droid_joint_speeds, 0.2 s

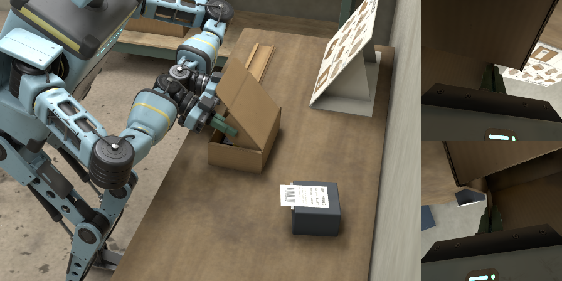R joints 104 33 -87 126 6 -96 93, 566 -111 121, 92 -5 -38, 8 99 6, 3. L joints 107 26 -104 122 -14 -103 105, 558 88 109, 99 8 -10, -9 99 -7, 4. Torso joints 345. Base. Camera 915 -1448 1119, -24 77 -60, 96 29 0

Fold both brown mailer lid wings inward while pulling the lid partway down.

[0.00, 0.02, 0.00, 0.01, -0.01, 0.03, 0.00, 0.97, -0.04, 0.01, -0.02, 0.00, -0.12, 0.01, 0.01, 0.96, 0.002, 0.000, 0.000, 0.00]
